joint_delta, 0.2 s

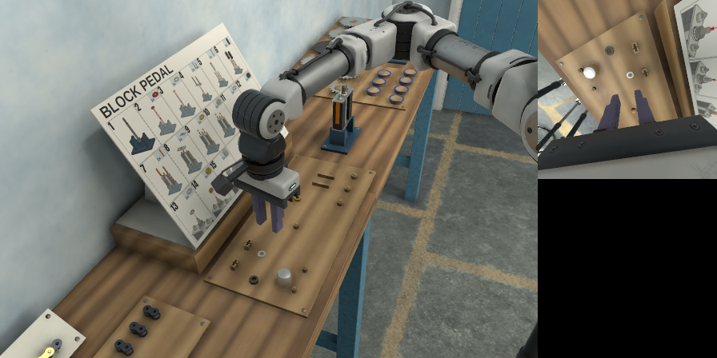R joints 45 93 -93 119 90 -87 -5, 657 100 80, 1 -1 -100, 98 -20 1, 26. Torso joints 689. Camera 354 624 643, 39 -69 -61, -89 -45 -7

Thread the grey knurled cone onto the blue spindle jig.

R429505497477503506368500 T487
